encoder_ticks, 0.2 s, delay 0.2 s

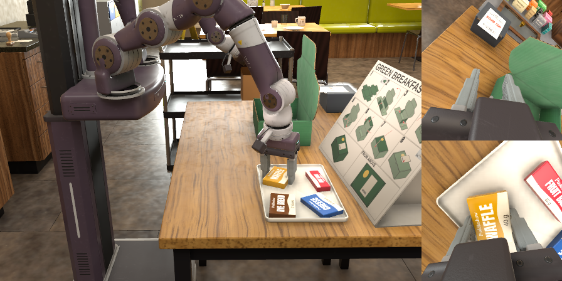R joints 25 61 -11 99 16 31 -103, 483 -354 18, 6 13 -99, 90 -44 0, 57. L joints 2 -18 75 94 -2 -27 26, 509 200 166, 83 1 -56, 25 -90 35, 40. Torso joints 683. Base. Camera 333 -1335 520, -2 92 -38, 100 2 -2
2336,2747,1927,3173,2229,2400,878,57,2070,1848,2902,3119,2028,1735,2347,40,683,0,0,2048

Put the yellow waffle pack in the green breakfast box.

2297,2633,1912,3229,2204,2457,988,47,2070,1846,2902,3121,2028,1735,2347,40,683,0,0,2048
